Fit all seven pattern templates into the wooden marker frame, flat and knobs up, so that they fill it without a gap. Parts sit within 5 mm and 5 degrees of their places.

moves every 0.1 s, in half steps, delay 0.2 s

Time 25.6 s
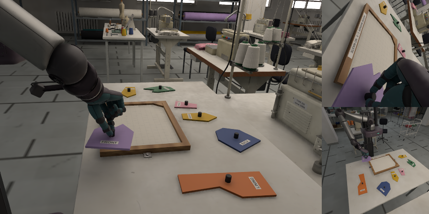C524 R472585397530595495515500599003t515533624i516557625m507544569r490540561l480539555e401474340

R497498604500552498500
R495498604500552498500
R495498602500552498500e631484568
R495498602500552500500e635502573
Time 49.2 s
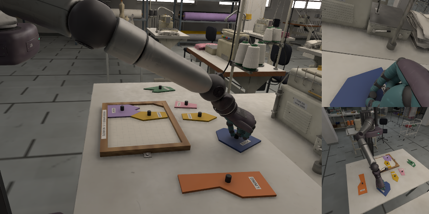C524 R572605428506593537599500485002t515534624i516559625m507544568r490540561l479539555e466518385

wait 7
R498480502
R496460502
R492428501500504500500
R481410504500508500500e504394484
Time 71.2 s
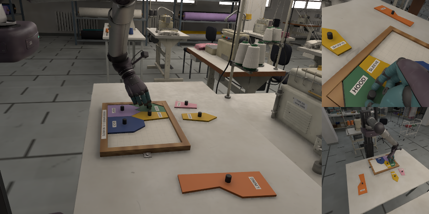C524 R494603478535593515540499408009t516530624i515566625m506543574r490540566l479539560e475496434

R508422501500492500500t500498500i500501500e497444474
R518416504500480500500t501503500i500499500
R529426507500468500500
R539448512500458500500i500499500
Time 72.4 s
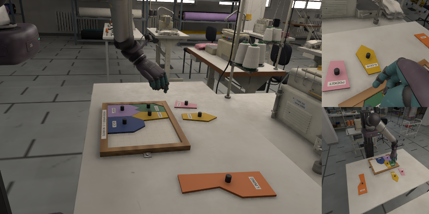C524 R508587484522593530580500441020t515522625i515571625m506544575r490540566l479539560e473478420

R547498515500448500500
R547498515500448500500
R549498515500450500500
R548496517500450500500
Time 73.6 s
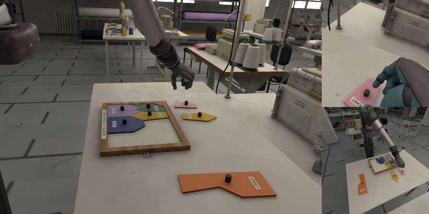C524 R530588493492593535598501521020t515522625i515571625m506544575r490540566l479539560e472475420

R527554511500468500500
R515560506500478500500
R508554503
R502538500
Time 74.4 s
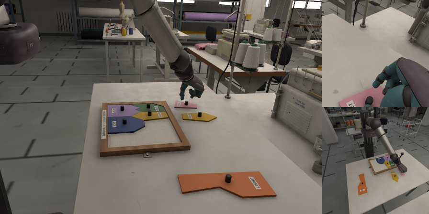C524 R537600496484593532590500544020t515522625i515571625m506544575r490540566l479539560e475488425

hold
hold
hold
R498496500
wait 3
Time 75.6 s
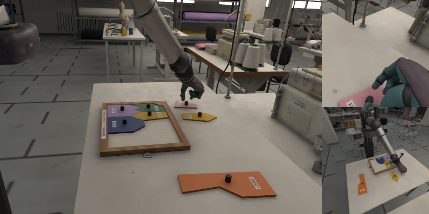C524 R536602496484593532590500544012t515528625i515567626m506544575r490540566l479539560e476490425

R498520498t500505500i500495500
Rt500506500i501494500
Rt500505500i501494500
Rt500502499i500498499
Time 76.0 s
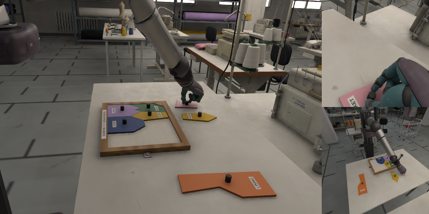C524 R537605496484593532590500544004t515534625i516561626m506544575r490540566l479539560e476493425

Rt500506498i500495498m500500499r500500499l500500499
Rt500510496i501490496m500500497r500500497l500500497
R498500500t501513496i502488496l501500497
Rt501512496m500500497r500500497
Rm500500497r500500497l501501497
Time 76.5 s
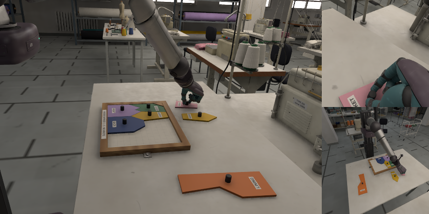C524 R536605496484593532590500544002t515535624i516560625m506544573r490540564l479539558e476493425

Rm500500497l501499499
Rl501499499
Rl501499499
Rl501499499
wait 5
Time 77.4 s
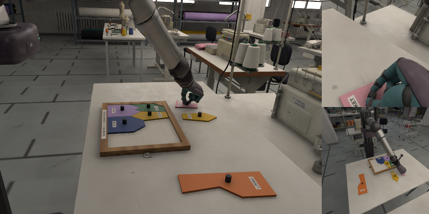C524 R536605496484593532590500544002t515535624i516560625m506544569r490540561l480538555e476494425

hold
R498480498
R498460498
R496428496500506500500
R493408491500512500500
R486406482500524500500
R481418474500536500500
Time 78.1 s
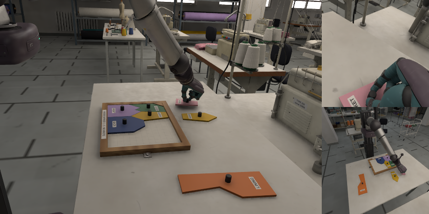C524 R536599496484593533590500543002t515535624i516560625m506544569r490540561l480538555e475485425

R475442469500546500500
R475464467500550500500e488464464
R473482467500552500500e494486463
R473492467498552500500e497498470
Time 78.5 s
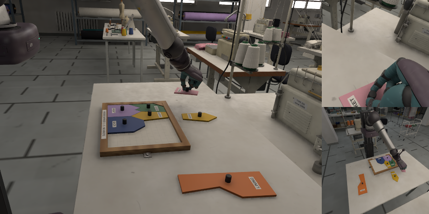C524 R534587493491593535597500525002t515535624i516560625m506544569r490540561l480538555e472474420

R473496467498552500500
R473498467500552500500
R473498469500552500500
R473498469500552500500
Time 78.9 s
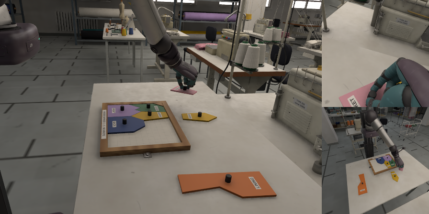C524 R531585487502593536600500496002t515535624i516560625m506544569r490540561l480538555e472473415

R473498469500552500500
R473498469500552500500
R473500469500552500500
R475498469500552500500
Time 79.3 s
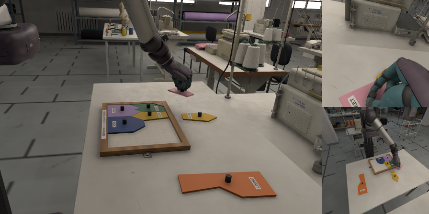C524 R527585483512593534595500468002t515535624i516560625m506544569r490540561l480538555e472473417

R473500469500552500500e504508519
R473498469498552502500e504510519
R473500469498552502500
R475498469500552500500
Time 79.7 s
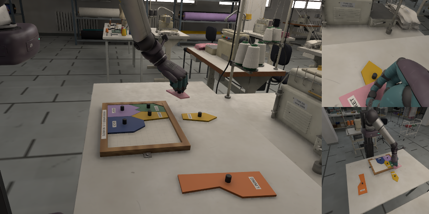C524 R524585478521593530582500442002t515535624i516560625m506544569r490540561l480538555e472474419

R475498469500552500500
R475498471500552500500
R475500469500552500500
R477500469500552500500
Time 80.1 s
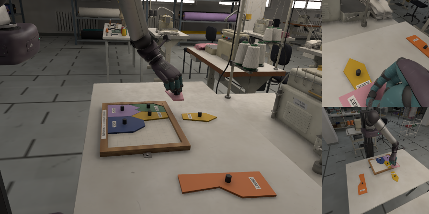C524 R520585473528593523562500421002t515535624i516560625m506544569r490540561l480538555e472475422

R475500469498552500500
R477498471498552500500
R477498471500552500500
R477498471500552500500
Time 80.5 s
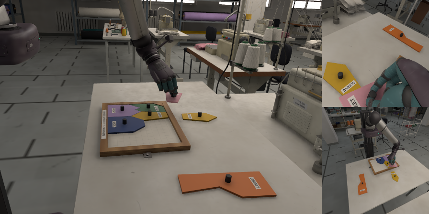C524 R517586468533593513537500407002t515535624i516560625m506544569r490540561l480538555e473477425

R477498469500552500500e506524501
R475498469500552500500
R477498469500552500500
R477498469500552500500
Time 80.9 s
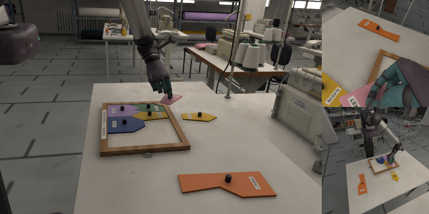C524 R514585463536593503509500400002t515535624i516560625m506544569r490540561l480538555e474480426

R477500469500552502500
R479498470500552500500
R479498472500554500500
R479500470500554500500
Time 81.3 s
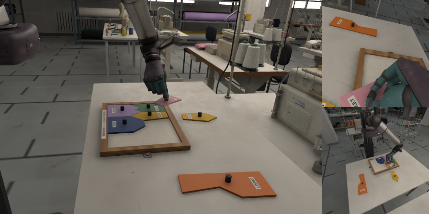C524 R510585458535593493481500402002t515535624i516560625m506544569r490540561l480538555e474483425

R477500469500552500500
R479504470500552500500
R479514472500550500500
R481528474500546500500
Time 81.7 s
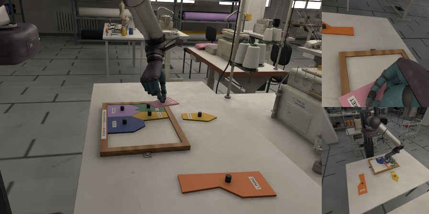C524 R507586453532593483453500412002t515535624i516560625m506544569r490540561l480538555e475485423

R484548478500536500500
R490560483500526500500
R493562489
R494550495
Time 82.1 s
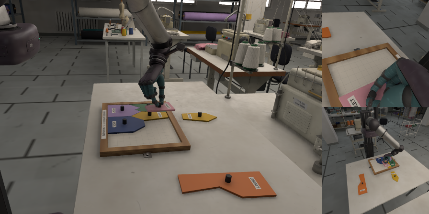C524 R504591449527593476433500425002t515535624i516560625m506544569r490540561l480538555e476492422

R496530498
hold
R498504498
hold
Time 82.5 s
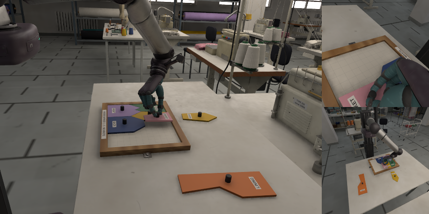C524 R503598448526593475430500428002t515535624i516560625m506544569r490540561l480538555e476496423

hold
hold
R500498500500502500500
R502500500500504500500
R502502500500508500500
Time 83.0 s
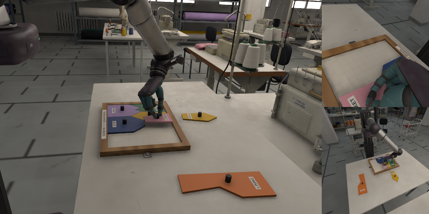C524 R503599448526593475430500428002t515535624i516560625m506544569r490540561l480538555e476496423

R502506500
R500506500
R500508500
R498510500
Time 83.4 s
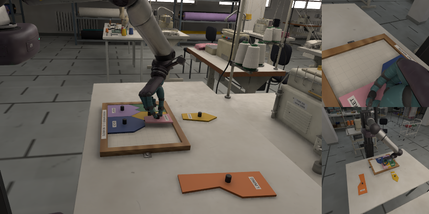C524 R504599448525593474428500431002t515535624i516560625m506544569r490540561l480538555e476498424

R498512498
R498512498
R498510498
R498508500
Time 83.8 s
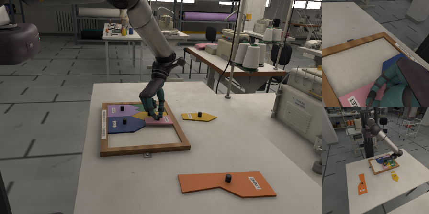C524 R504601449525593474428500431002t515535624i516560625m506544569r490540561l480538555e476499424

R498506502
hold
R500502502
hold
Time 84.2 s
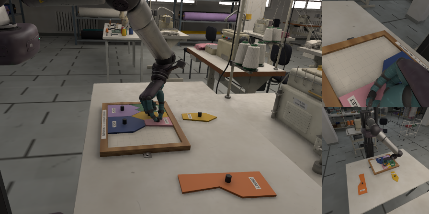C524 R504603449525593474428500431002t515535624i516560625m506544569r490540561l480538555e476500425

R498500500
hold
hold
Rt501506498i501494498l499500500
Rt499500500i500500501l500500501
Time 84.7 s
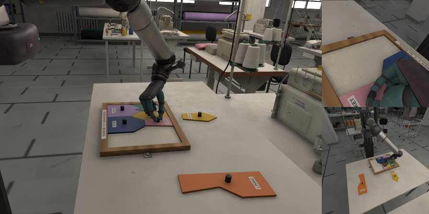C524 R504603449525593474428500431003t515534624i516561626m506544569r490540561l479538555e476501425

Rt500498500i500502500l501500500
Rt500496500i500504500l501500500
Rt500493500i500506499m500500501r500500501l500500501
Ri499506500m500500502r500500502l500501503
Ri499503500
Rt500499500i499500500m500500502r500500502l500501503
Rm500500502r500500502
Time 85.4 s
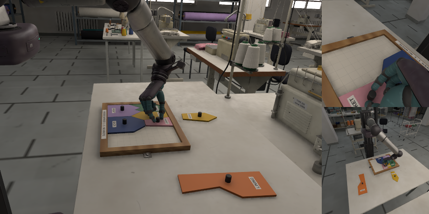C524 R504603449525593474428500431013t515528624i515567625m506544570r491540562l479538557e476501425

Rm500500502
Rm500500502r500500502l500500501
hold
Rm500500502
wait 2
R498480498t500496500i500504500
R500460496
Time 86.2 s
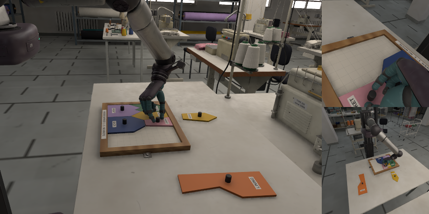C524 R504603449525593474428500431013t515527624i515567625m507544574r491540566l479539560e476501425

R508436485
R518422466500496500500
R535424435500492500500e494446443
R552438407502488500500
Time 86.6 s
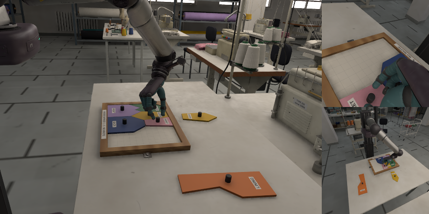C524 R505595447525593474428500431019t515523624i515570625m507544575r491540566l479539560e476495422

R565460386500486500500
R572478375500484500500
R574490371500484500500
R574494369500484500500
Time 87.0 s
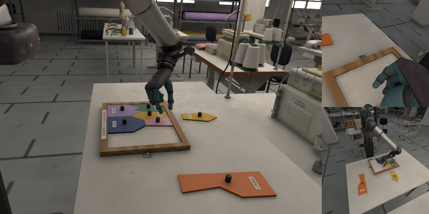C524 R513588434526593476432500426019t515523624i515570625m507544575r491540566l479539560e475488411

R575496367500484498500
R575496367498484498500
R575498367498484498500
R574498369500484500500
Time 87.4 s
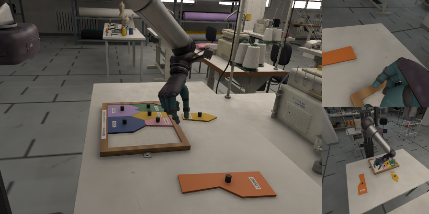C524 R525587414528594479439500421019t515523624i515570625m507544575r491540566l479539560e473487402

R574502369500482500500
R572506371500482500500
R567518379498484498500
R560532390498486498500
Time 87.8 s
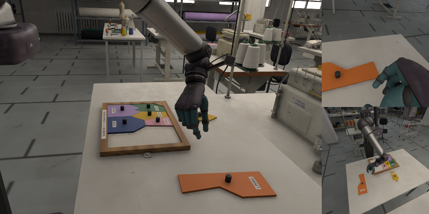C524 R538587393530594481446500416019t515523624i515570625m507544575r491540566l479539560e471489395

R547546417500490498500
R533556441500492498500
R518556466
R508546485
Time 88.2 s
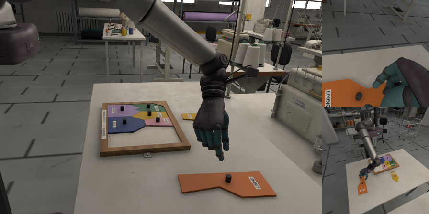C524 R547592376531593483453500412019t515523624i515570625m507544575r491540566l479539560e471498392

R500530496
R498514500
hold
hold
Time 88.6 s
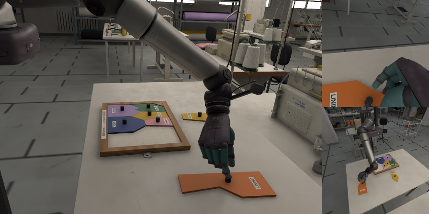C524 R549600373532593484454501411019t515523624i515570625m507544575r491540566l479539560e471503393

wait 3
R498498502
hold
hold
R498504502t500506500i500495500
R498510502
R498520502t500506500i500495500
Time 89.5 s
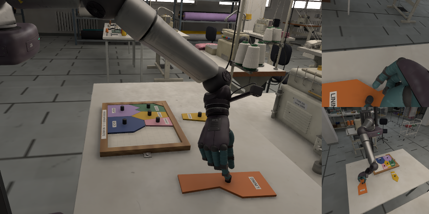C524 R549600373532593484454501411019t515523624i515570625m507544575r491540566l479539560e471503394

R498524500t500505500i500495500
R498524500t500504500i500495500
R498520500t500504500i501495500
Rt500505500i501494500
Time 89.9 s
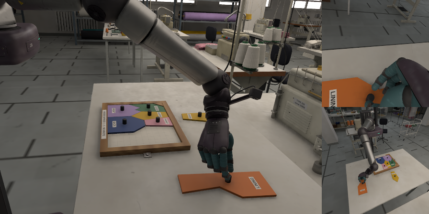C524 R549603374532593484454501411008t515531625i515564626m507544574r491540566l479539560e472507395

Rt500505500i501495500
Rt500502499i500498499
Rt500506498i501494498m500500499r499500499l500500499
Rt500510496i501490496m500500497r500500497l500500497
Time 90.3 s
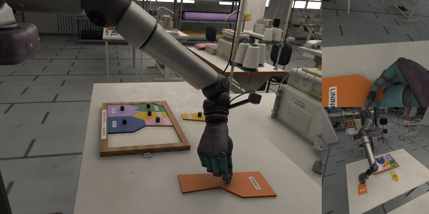C524 R549605374532593484454501411004t515533625i516560626m507544575r491540566l479539560e472508395

Rt501511496i502489496l501500497
Rt501511496i502488496m500500497r500500497
Rm500500497r500500497l501501497
Rl501500498
Rl501499499
Rl501499499
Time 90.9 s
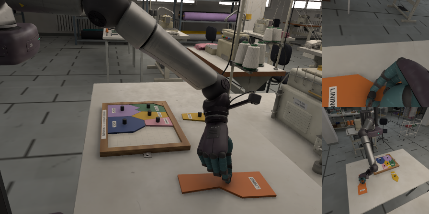C524 R549605374532593484454501411002t515534624i516559625m507544569r491540560l480539555e472508395

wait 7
R498480500
R498458500498498500500
R496428502498494500500
R491408505500488500500
